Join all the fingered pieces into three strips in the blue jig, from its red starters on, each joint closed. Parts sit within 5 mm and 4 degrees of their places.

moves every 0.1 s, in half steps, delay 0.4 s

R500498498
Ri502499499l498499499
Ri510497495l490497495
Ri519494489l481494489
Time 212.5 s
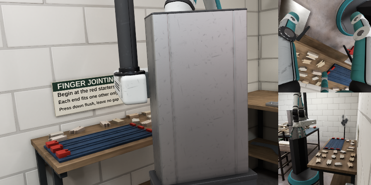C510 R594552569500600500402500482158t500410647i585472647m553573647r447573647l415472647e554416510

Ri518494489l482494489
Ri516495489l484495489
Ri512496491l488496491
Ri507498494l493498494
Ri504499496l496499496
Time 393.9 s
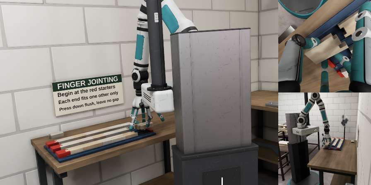C510 R498599586501600500444500583047t500468647i600467640m518526646r481526647l400468639e521441562

hold
Rm501496499r499496499l501500501
hold
R500500498
R491502494
R483504487
R483504485500500498500
R488504488
R495508493
R499512496
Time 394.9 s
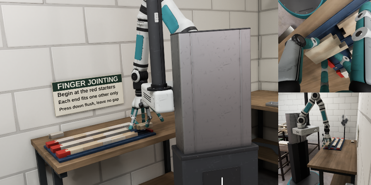C510 R497600586501600500444500583047t500468647i600467640m519526646r481526646l401468639e521441562

R500516498
R500518500
R502518500
R502516500
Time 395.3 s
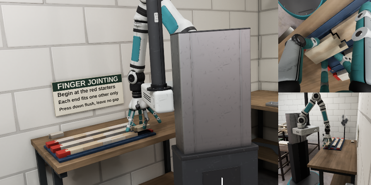C510 R493601584502600500444501583047t500468647i600467640m519526646r481526646l401468639e517442562

R502512498
hold
R502500498
R502500498
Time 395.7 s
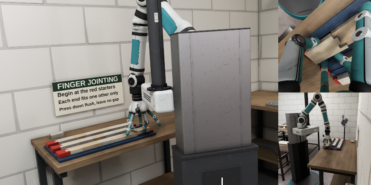C510 R493605584502600500444501583047t500468647i600467640m519525646r481526646l401468639e515445564

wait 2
R502498498t500503499i503499498m500498500r500498500
Rt500501500i501500500m500500501r501500500
Rt500499500m500501500r500501500
R502494500m501501500r499501500
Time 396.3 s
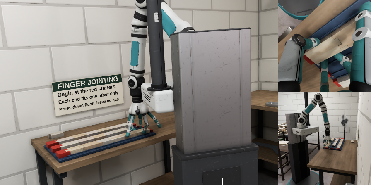C510 R493607584501600500444501583047t500468647i600467640m519525646r481526646l401468639e513446565

R502476500t500499500i499500501
R502458500t500499500i499500500m502501500r498501500
R504450497t500495500i502499499m503504500r497504500l498499498
R504452497i506498495l492497495
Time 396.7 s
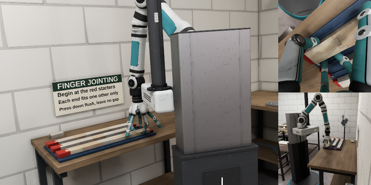C510 R493607584502600500444501583049t500467647i601467639m519527647r481527647l401468639e513446565

R502468500i506498496l491497493
Ri511497492l491497493
Ri507498494l495499495
Rl496499497
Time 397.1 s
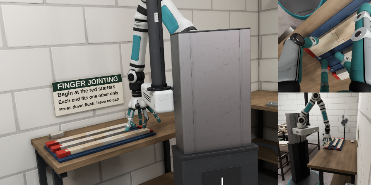C510 R493598583501600500444501583055t500464647i599467641m521529647r479529647l400467639e518441561

Ri504499497
R502498498i504499497l496499497 B498505500
Rl496499496 B494514500
Ri504499497 B489524500
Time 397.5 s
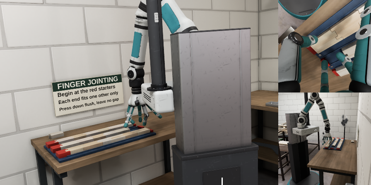C510 R493596584501600500444501583060t500462647i607465635m522531647r477531647l393465634e521439558

Ri504499496 B485532501
Rl497499497 B483538501
Ri503499497l498499497 B482541501
Rl496498496 B482541500
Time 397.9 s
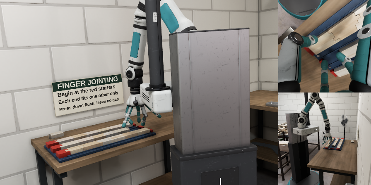C510 R490596582501600500444501583060t500462647i609464633m522531647r477531647l389464631e519439557

Rl498499497 B483538500
Ri504499496 B486533500
Ri503499497l498499498 B489526501
Rl496499496 B492517501
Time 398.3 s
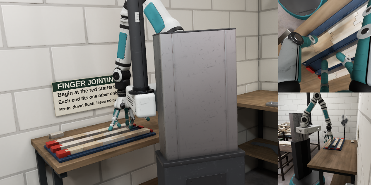C510 R474596571502600500444501583060t500462647i610464632m522531647r477531647l390465632e505439547

Rl496499496 B497507500
hold
hold
Rl498499498
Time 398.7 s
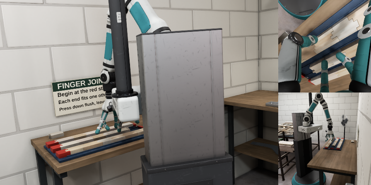C510 R462596562502600500443501582060t500462647i611464631m522531647r477531647l390464632e491439538

hold
hold
Rl497499497
hold
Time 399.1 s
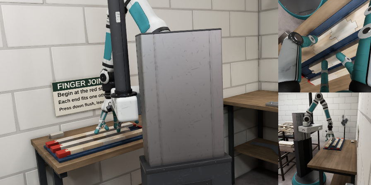C510 R462596563501600500444501583060t500462647i611464631m522531647r477531647l390464631e490439537

hold
R496498503
R485500507
R459500518
R433500533500498500500
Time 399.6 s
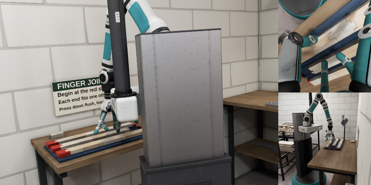C510 R461596562502600500443501582060t500462647i611464631m522531647r477531647l389464630e490439537

R407504546
R390506554500498502500
R383506557
R383506557500498502500
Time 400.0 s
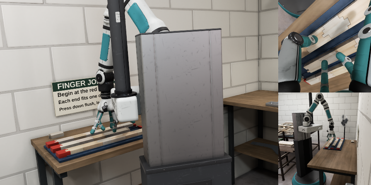C510 R455596565502600500443501582060t500462647i611464631m522531647r477531647l388464630e487440538

R383508557
R383510557500498502500
R383510559
R383508559503498504500
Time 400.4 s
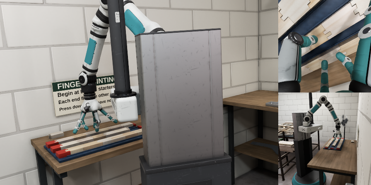C510 R430598577502600500442501582060t500462647i611464631m522531647r477531647l388464630e477449543

R388504554503498504500
R396502551500498502500
R407502546500498502500
R418500540
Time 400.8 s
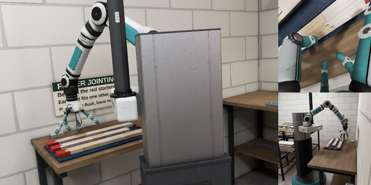C510 R404600590502600499441501581060t500462647i611464631m522531647r477531647l388464630e465464549

R442498527503498504500
R468496514
R489496506
R498496500
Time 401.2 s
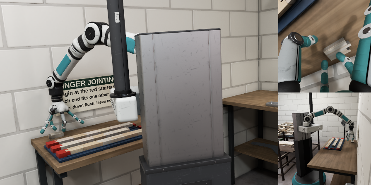C510 R382602601501600499440501580060t500462647i611464631m522531647r477531647l388464630e455483553

hold
hold
R500510502
R499522504
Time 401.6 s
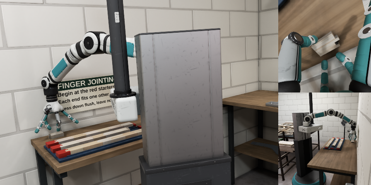C510 R376602605500600500439500580060t500462647i611464631m522531647r477531647l388464630e452493554

R501530504500502500500
R500528502t500503500i501499499m499498500r501498500l499500499
R502522500t500507500m497495500r503495500
R502512498t500510500m495492500r505493500
R504504497t500506500i501500499m494491500r507491500
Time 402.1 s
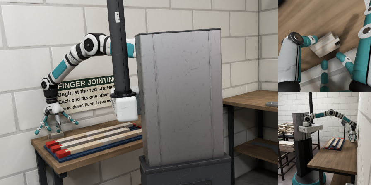C510 R375605605500600500439500580060t500462647i611464631m522531647r477531647l388464630e452496555

Rt500502500m498498500r504495500
Rt500505497m498497498r501498498
Rt500507497i498501502r500498498l501500501
R502496500i497501503m499497498l503501502
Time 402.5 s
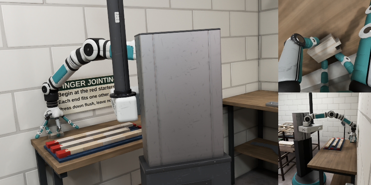C510 R375610606500600500440500580051t500468647i612463630m520527647r480527647l389464631e451500555

R502484500t500505498i496501503r500496498l503501503
R502470500i497501503m500496498l503501502
R504456497i498501502m500495499l505501504
R507452497i496501503l504501503
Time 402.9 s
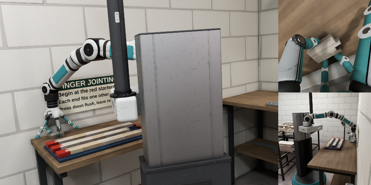C510 R375610605500600500440500580047t500469647i611464631m518526647r482526647l390464632e451500555

R522454498i498501502m500496499l504501503
R545464500
R577478499
R604492498500502500500
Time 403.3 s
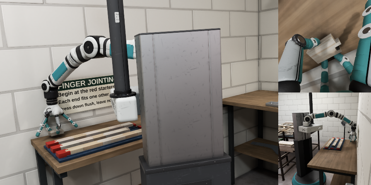C510 R375605606500600500440500580047t500469647i607465634m518526646r481526646l394466635e452496555

R622496497r499497500l502501501
R628496498
R630498498500502500500
R632500497
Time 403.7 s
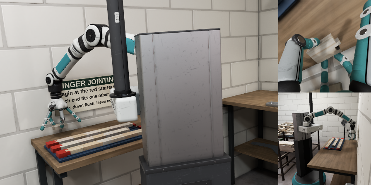C510 R384598606500600501440499580047t500469647i605466636m518526646r481526646l398466638e457482555

R632498497500502498500
R630498498
R630498498500502498500
R630498498
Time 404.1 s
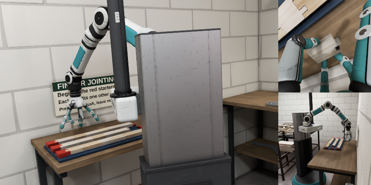C510 R411598605499600501441499581048t500469647i605466636m518526646r481526647l400467639e468466555

R630498498m501496499r499496499l501500501
R630500498500502498500
R630502498
R624504499500502500500
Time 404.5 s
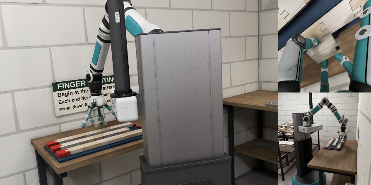C510 R439598605499600501442499582047t500469647i605466636m518526646r481526647l400467639e481455557

R607504498
R589504497
R557502497
R528500499
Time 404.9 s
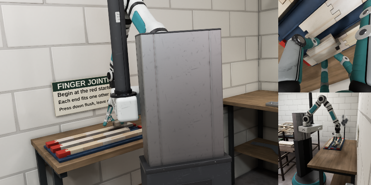C510 R467598605500600500443500582047t500469647i605466636m519526646r481526647l400467640e495449558

hold
R504498499
hold
hold
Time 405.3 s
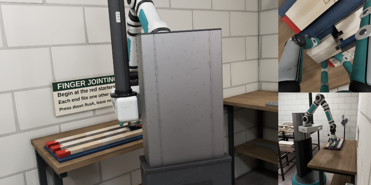C510 R486599605499600500444499583047t500469647i605466636m519526646r481526647l401467640e504447560

R492502491500502498500
R481506485499500496500
R481506485
R486504489
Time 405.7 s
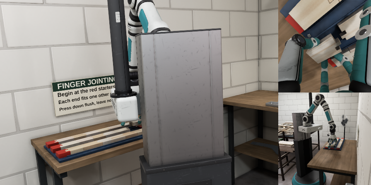C510 R487599605500600500444500583047t500469647i605466636m519526646r481526647l401467640e504446560

R493506493498500500500
R499512496
R502516498
R502520498
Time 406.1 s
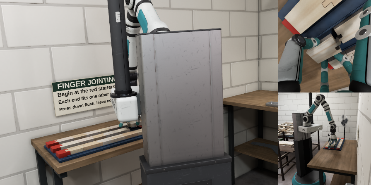C510 R484601603502600500443501582047t500469647i605466636m519526646r481526647l401467640e502447560

R502518498
R502516500
R502510498
R500504498
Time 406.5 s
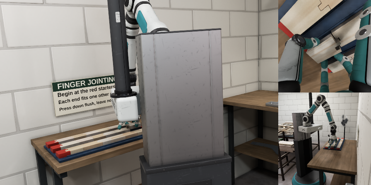C510 R483603602502600499443502582047t500469647i605466636m519526646r481526647l401467640e500449561

hold
R502500498
hold
hold
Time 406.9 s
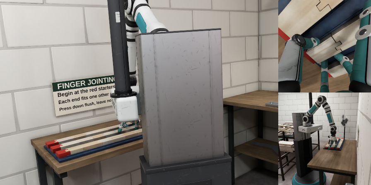C510 R483607602502600499443502582047t500469647i605466636m518526646r481526646l401467640e499452564

R502498498t500503499m501498500r500498500
Rt500499500m500499500r500499500
R502498498m500501500r500501500
R504496497t500499500m501501500r499501500
R504488497
R502478500t500499500m502501500r498501500
R502460500t500495500m503504500r497504500l499500499
R507446497t500492500i504499497m505507500r495507500l493498495
R525440491t500490500i505498495m506509500r494509500l490497492
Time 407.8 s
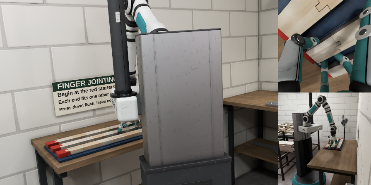C510 R483607601502600499443502582050t500467647i605466636m518527647r481527647l401467640e499451564

R546438487t500489500i504498496m507510500r493510500l490497492
R570438481t500490500i504499497m506508500r494509500l493498494
R589438475i506498495r497505500l495498496
R598440471i507498494
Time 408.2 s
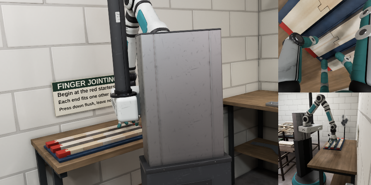C510 R483599601502600499443502582058t500462647i605466636m522530647r478530647l399467639e501446558

R600446471i504499496
R592462472
R581480476
R556492485
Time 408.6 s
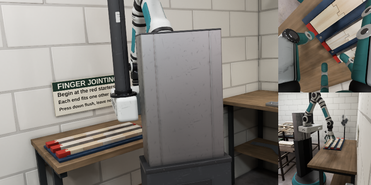C510 R497586597501600499444501583083t500450647i609465633m529540647r471540647l389464631e512437547

R531496492
hold
R504500497
R502500500
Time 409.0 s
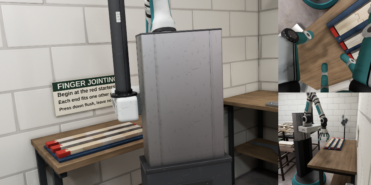C510 R516578592501600499443501582084t500449647i612464629m529540647r471540647l387463629e521431535

hold
hold
hold
hold
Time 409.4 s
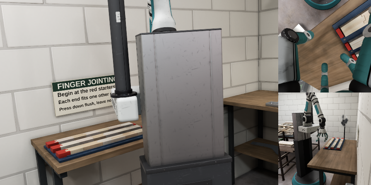C510 R520577591501600499443502582084t500449647i613464629m529540647r471540647l387463629e523430534

hold
hold
hold
hold
